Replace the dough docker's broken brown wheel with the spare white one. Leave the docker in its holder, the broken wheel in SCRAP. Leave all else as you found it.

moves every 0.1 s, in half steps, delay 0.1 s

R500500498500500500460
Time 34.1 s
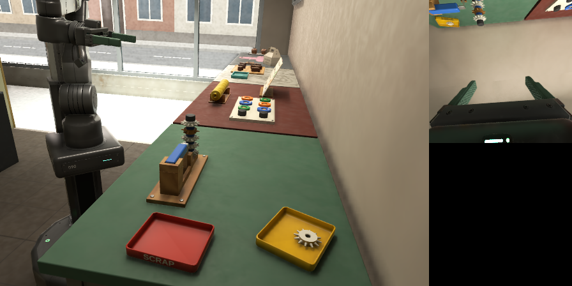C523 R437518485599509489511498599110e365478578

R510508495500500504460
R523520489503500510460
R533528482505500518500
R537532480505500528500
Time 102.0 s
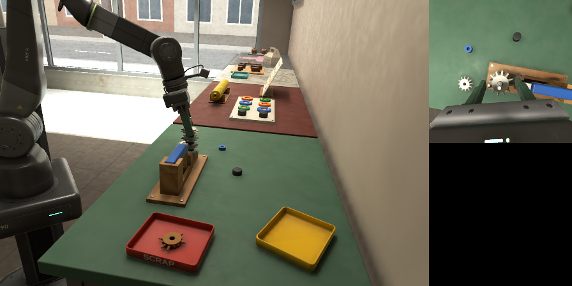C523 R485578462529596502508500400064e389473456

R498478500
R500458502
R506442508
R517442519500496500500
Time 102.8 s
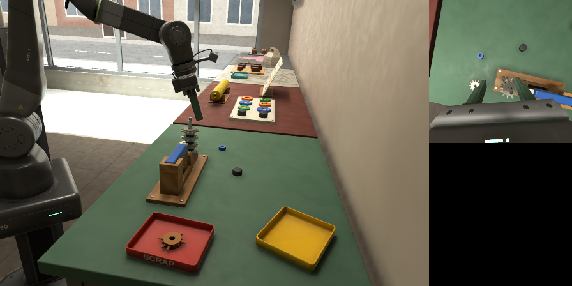C523 R492570471529596505515500401063e392474458

R553562563502480496500
R553562561502480496500
R549564556502480496500
R541564548502482496500
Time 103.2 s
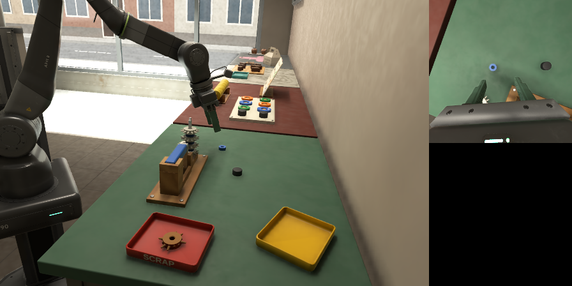C523 R504583485530595510530500405063e408481466

R526552529500488496500
R511534511
R502518504
R500510502
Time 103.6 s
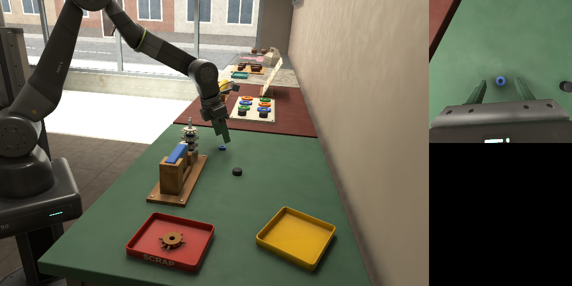C523 R510595492531594512538500408063e417487471

hold
hold
hold
R498514498502500500475
R498530498
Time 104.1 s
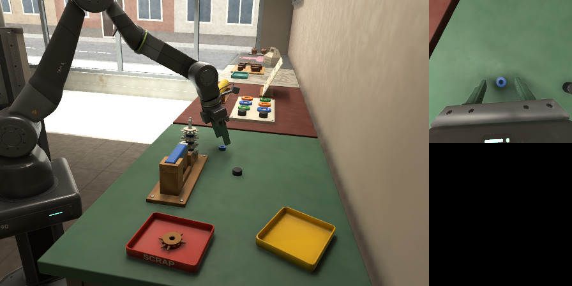C523 R511596492531594513538500408063e418487471

R498532498
R498522498
R498514498
R498506500
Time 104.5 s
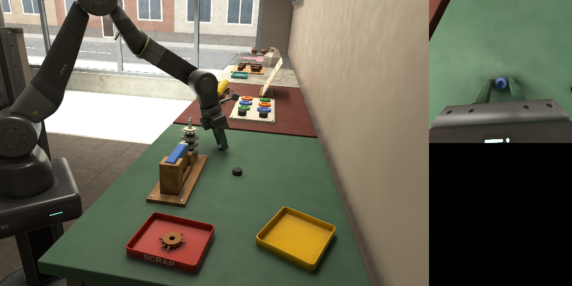C523 R511602492531594513538500408038e421489472

R498502500
hold
hold
hold
R500498498500498498481
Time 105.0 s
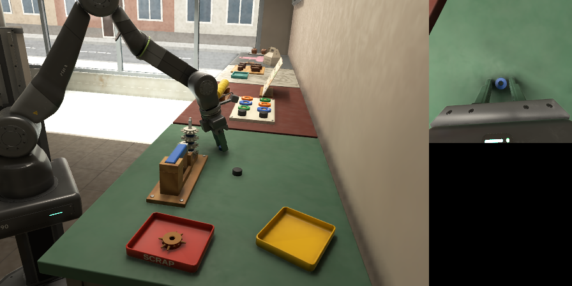C523 R510603492531594513538500408038e421489472

hold
R498498498500500500500
hold
hold
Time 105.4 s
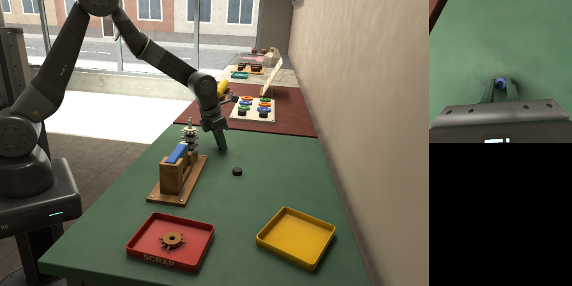C523 R510603492532594513539500408024e421489472

hold
R498490500500500500494
R498472500
R494448492
R483430481
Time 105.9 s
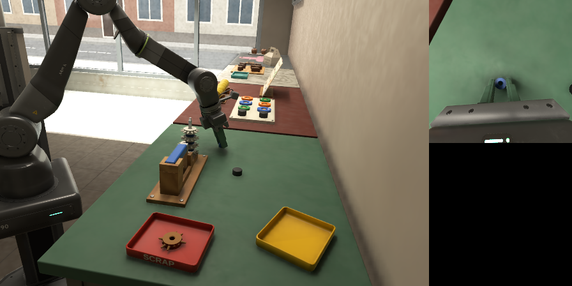C523 R510599492532594513539500408024e420488472

R472422467
R462424456
R455428446
R451434442
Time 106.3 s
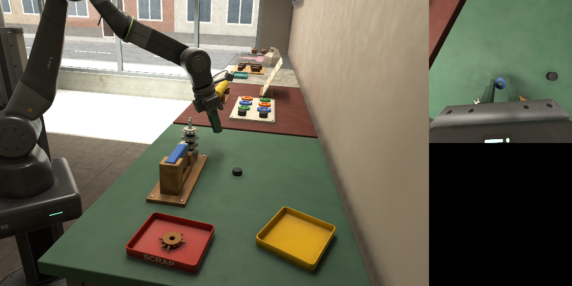C523 R504583485532594514539500408024e408481466

R449438441
R449440441
R451442442
R451446444
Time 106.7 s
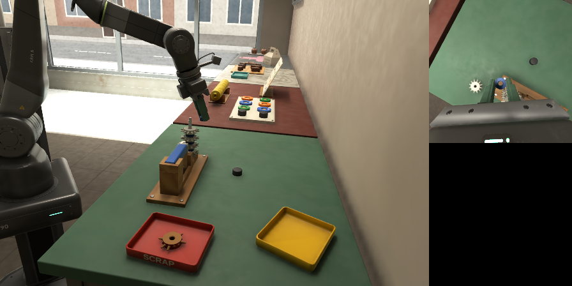C523 R492568470532594514539500408024e390473456

R460460454
R472480467
R485494483
R491498490
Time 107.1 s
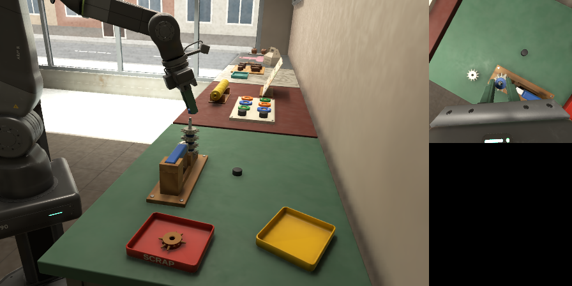C523 R486563463532594514539500408024e382471453

R496498494
R496498496
hold
hold
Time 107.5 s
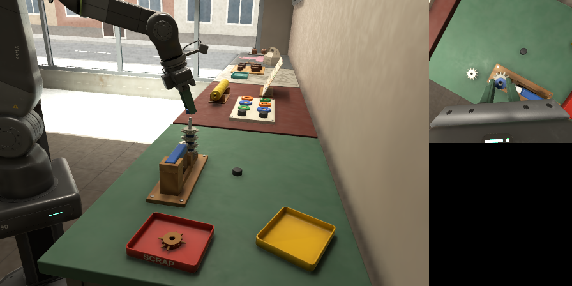C523 R485563462531594513539500408024e381471452

hold
R498510498
R496522498
R498528498
R498528500
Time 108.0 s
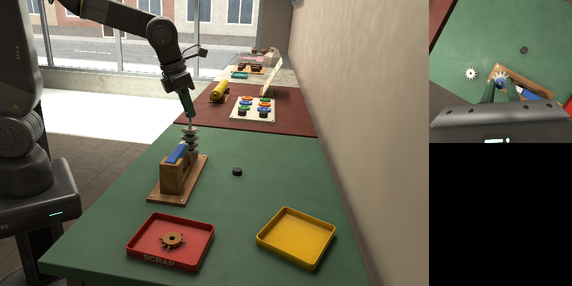C523 R485566462531594513539500408024e382471453

R498528500
R498528498
R500524498
R498518498
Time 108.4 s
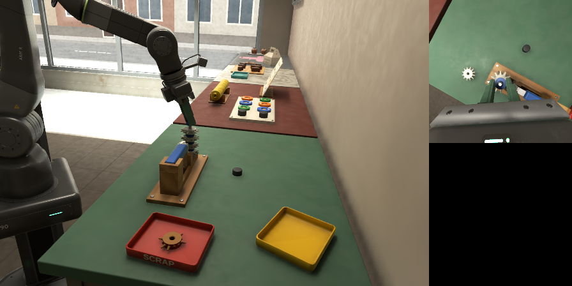C523 R485572463531594514539500408024e385472453

R498512498
R498506498
R498502498
hold
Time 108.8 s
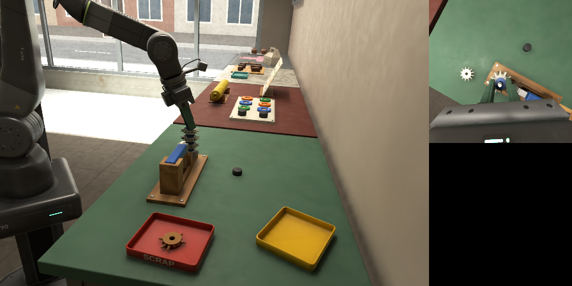C523 R485574463532594513539500408024e386472454

hold
R498500498500500500540
R498500498500500500540
R498500498500500500540
R498500498500500500540
R500498498500500500523
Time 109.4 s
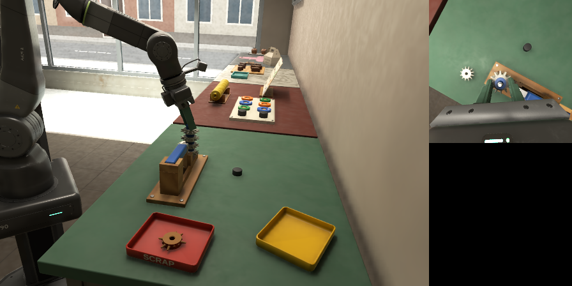C523 R485575462531594513539500408045e386472454

hold
hold
hold
R498488500
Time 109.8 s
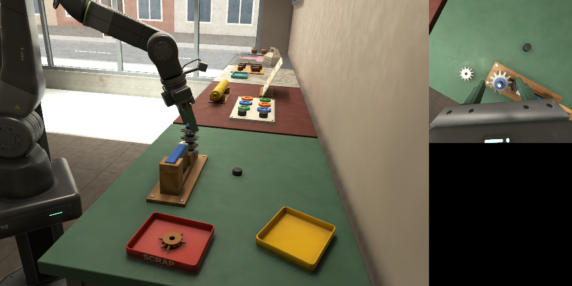C523 R485574462531594513539500408068e386472454

R498466500
R495448512
R490442535500502500500
R485456565500504502500
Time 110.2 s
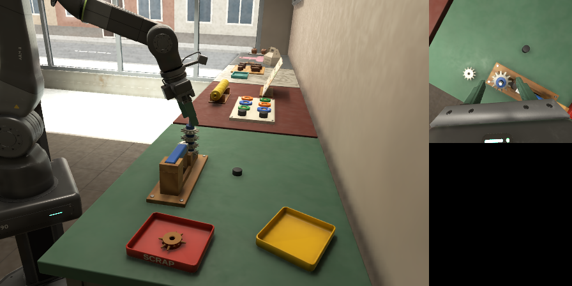C523 R485568463531594513539500408068e383472453

R481484589500504502500
R481514597500506502500
R481540593500506504500
R484564577500506504500
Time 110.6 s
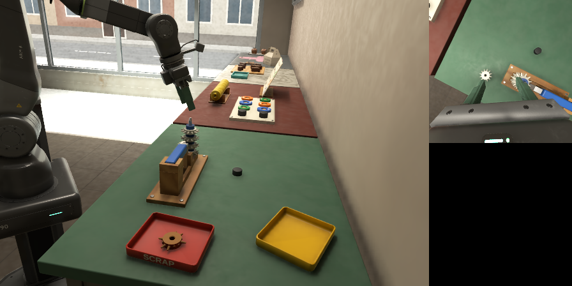C523 R481564481531594512535500406068e381471456

R487584555500506502500
R490596535500506502500
R493600520500504502500
R497584510500504502500
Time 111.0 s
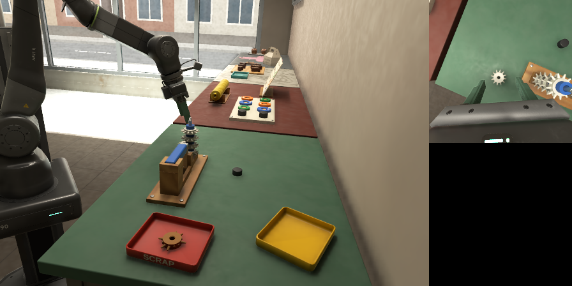C523 R478584495529595509530500405068e392475466

R498556502
R498530498
R498516498
hold
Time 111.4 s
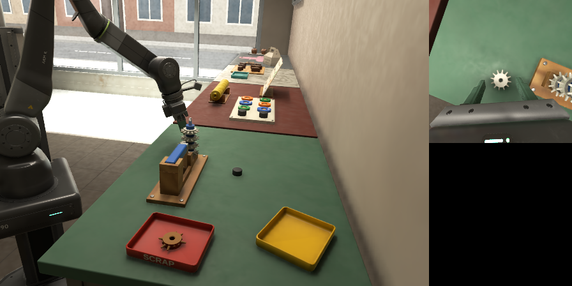C523 R478595496528596509529500404068e397477469

R500502500
hold
hold
hold
R498514498
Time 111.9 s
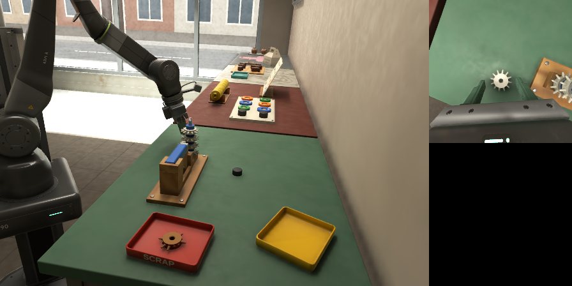C523 R478596496528596509529500404068e397477470

R498530498
R500530498
R500522498
R498514498
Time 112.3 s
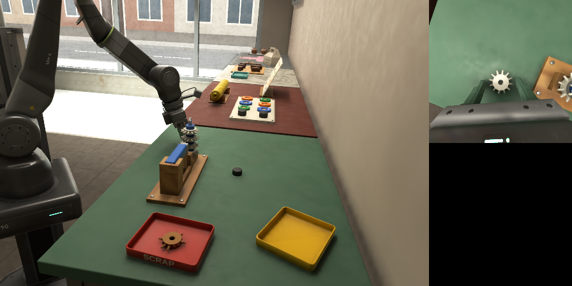C523 R478602496528596509529500404068e400479471

R498506498
R500502498
hold
hold
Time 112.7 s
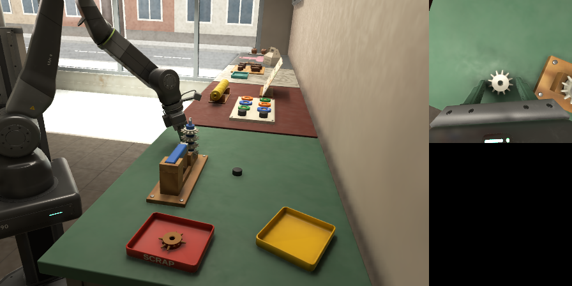C523 R478603496528596509529500404068e402479472

hold
R498498500500500500481
hold
hold
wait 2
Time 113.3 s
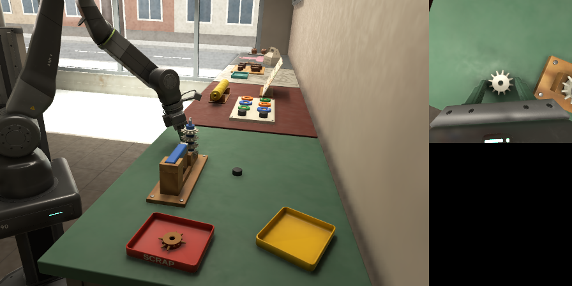C523 R478603496528596509529500404055e402479472

hold
R498490498
R498470496500500500495
R500444496
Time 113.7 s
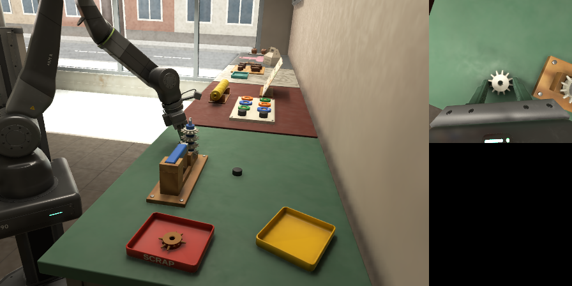C523 R478602496528596509529500404054e401479472

R502420492
R501406486
R503402476
R506408462
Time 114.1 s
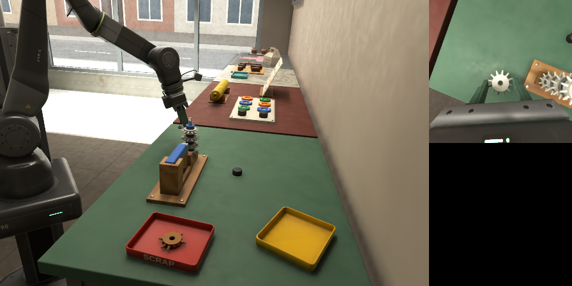C523 R478584494528596509529500404054e392475466

R509414447
R513426433
R514442419
R515456411
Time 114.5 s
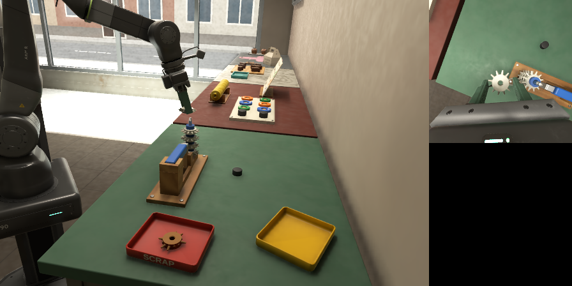C523 R481567482528596509529501404054e383472458

R513466411
R510482425
R507498452
R503506476
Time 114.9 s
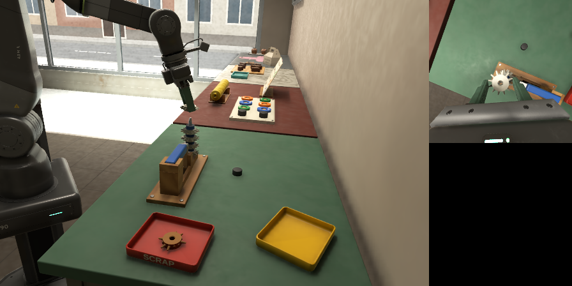C523 R484561465528596509529501404054e381471453

R501506490
R500504494
hold
hold
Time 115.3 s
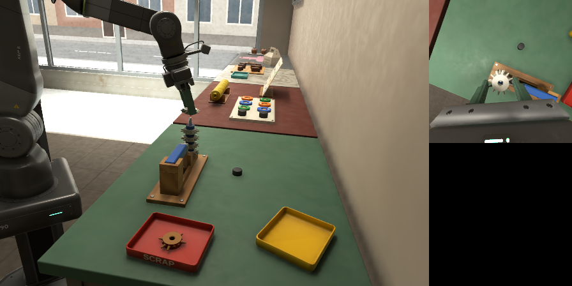C523 R484563462528596509529500404054e382471453

hold
R498510498500500498500
R498522498
R498528498500500498500
R498530498
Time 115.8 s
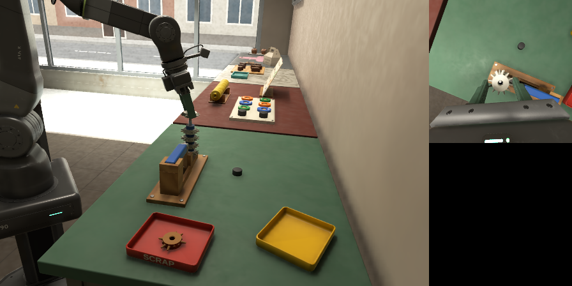C523 R484566462529595509529500404054e383472453

R498526498
R498520498
R498514496
R498506496
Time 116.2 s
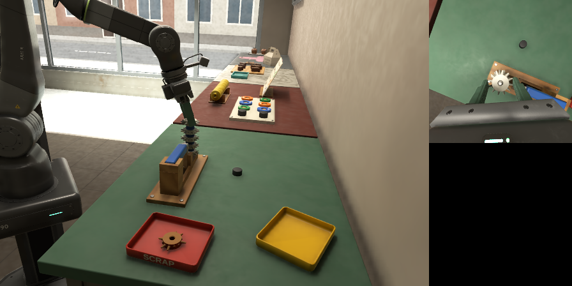C523 R484571462529595509529500404054e385472454

hold
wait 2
R498500496500502500510
hold
hold
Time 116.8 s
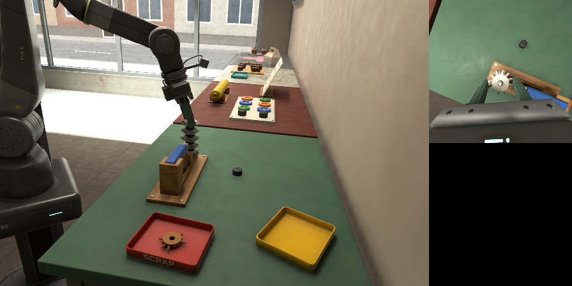C523 R484572462530595509529500404054e385472454

hold
R498486500
R498466500
R510454493498492500500
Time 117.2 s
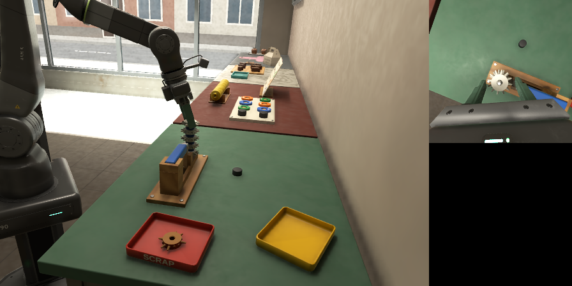C523 R484571462529595509529500404064e385472454

R529454486494480502500
R543472482490472505500
R547492480488466505500
R545504482488464505500
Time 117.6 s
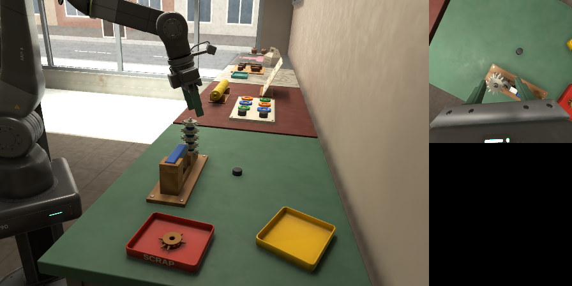C523 R490562460527596508540497409064e388473454

R543510482488464505500
R543514482490464505500
R541514482490464505500
R541516482490464505500
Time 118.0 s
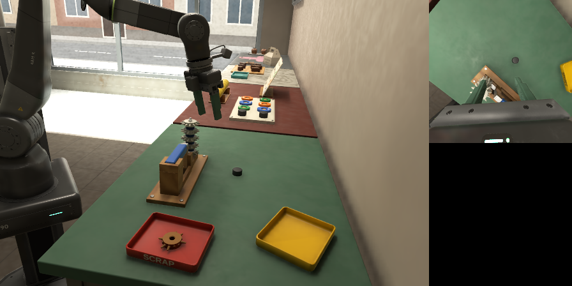C523 R500564456521598507564492424064e400476454

R539518484490464505500
R537524484492464504500
R535528484492464506500
R533532484492464506500
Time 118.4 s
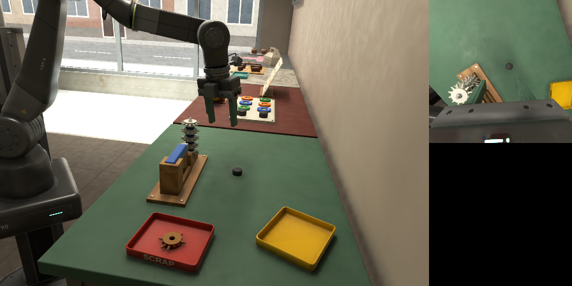C523 R509569453515599505583490445064e412481455

R529536488492464504500
R524538491494464504500
R520540491494464506500
R516544491494464506500
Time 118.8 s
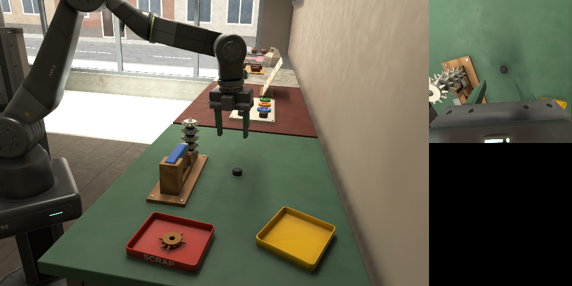C523 R516577450509600503595492470064e423488455

R512544493496464506500
R508546496496464506500
R506548498496464506500
R504544498498470506500
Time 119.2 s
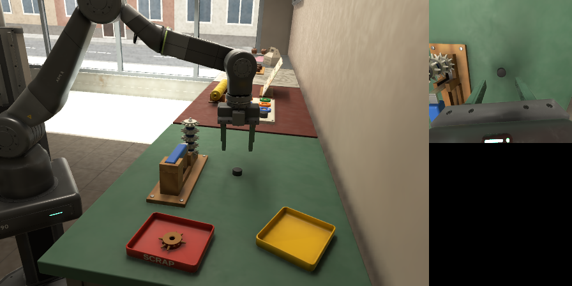C523 R519587448503600501600497497064e431494455

R502538498498482504500
R500528498498492500500
R498516500500496500500
R498506500
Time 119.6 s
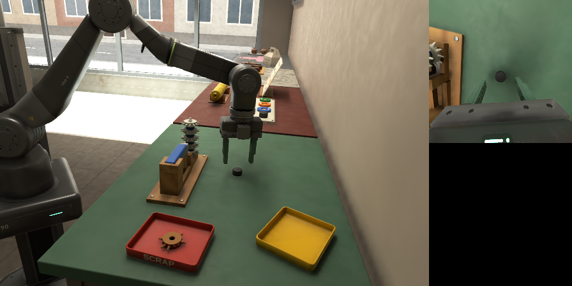C523 R520596448500600500599500513064e436498456

R498502500
hold
hold
hold
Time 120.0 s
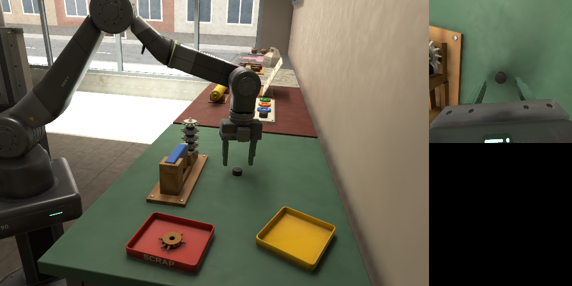C523 R520597448500600500599500514064e436498456

hold
hold
R498498502
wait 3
R498514500500500500478
R498528500
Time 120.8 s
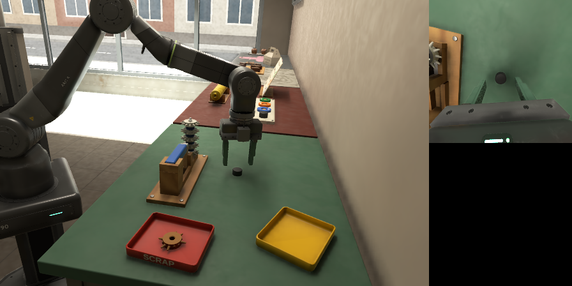C523 R520597448500600500599500514064e436498456

R498530500
R500520500
R498512500
R498506500
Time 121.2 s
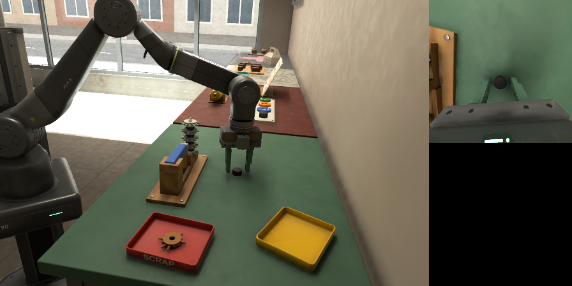C523 R520603448500600500599500514042e439500456

R498502500
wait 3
R498498500500500500480
hold
hold
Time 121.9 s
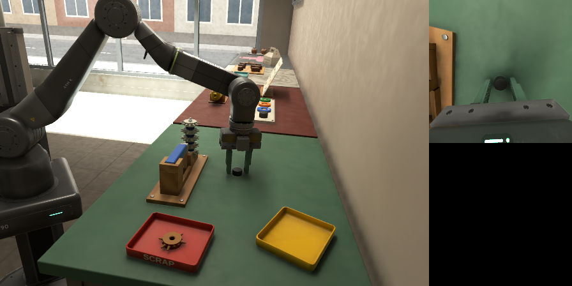C523 R520604449500600500599500514042e439501456

hold
hold
hold
R496488500500498500492
R496466500500496500500
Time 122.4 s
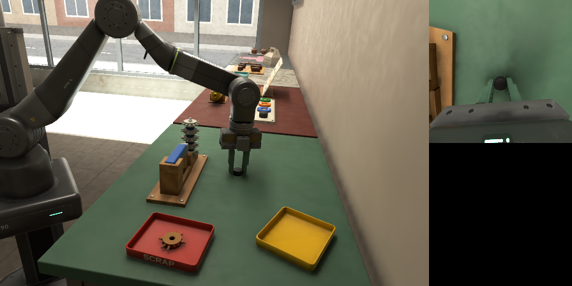C523 R520604449500600500599500514028e439501456

R496448500500488498500
R496440500500476498500
R494442502500466500500
R492446504500462500500
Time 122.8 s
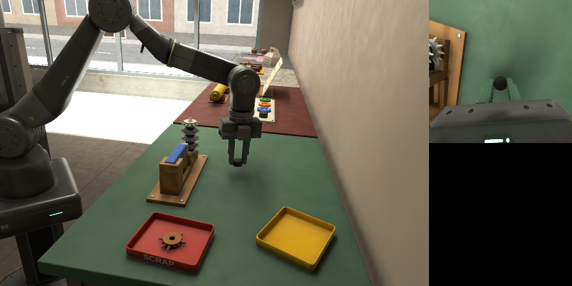C523 R520594449500600500597500523027e435497456

R488450505500462500500
R484450505500464500500
R482452505500464500500
R478456507500462500500
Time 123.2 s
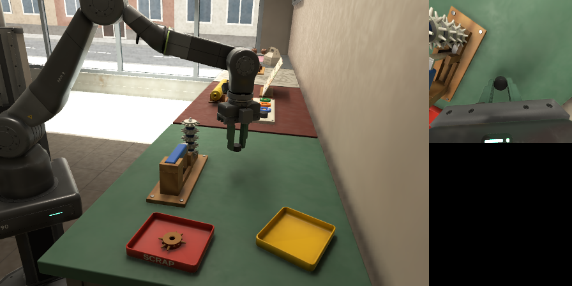C523 R518583449500600500587500550027e430493456

R474458509500462500500
R471460512500462500500
R467464512500464500500
R463468512500464500500
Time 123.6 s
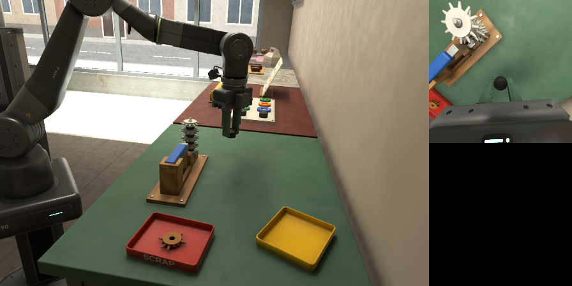C523 R513574451500600500569500572027e424488456

R461474512500462500500
R457478514500462500500
R455482516500464500500
R455484516500464502500
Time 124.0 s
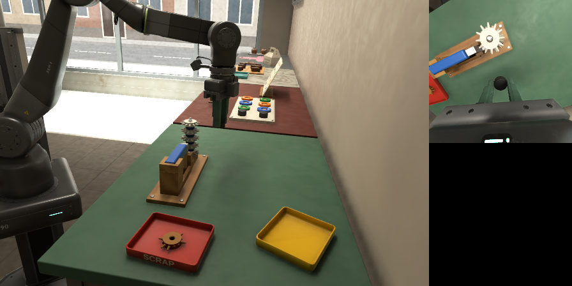C523 R505569454500600500546500589027e415483457

R455486516500462502500
R455486516500462500500
R453486516500464500500
R453488514500466500500
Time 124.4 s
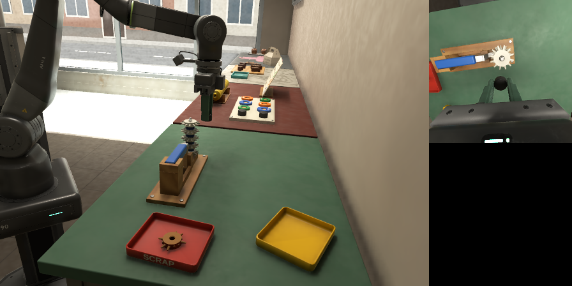C523 R495566458500600500519500598027e407479457

R457488514500472500500
R463488512502482500500
R472492509502490500500
R482496505
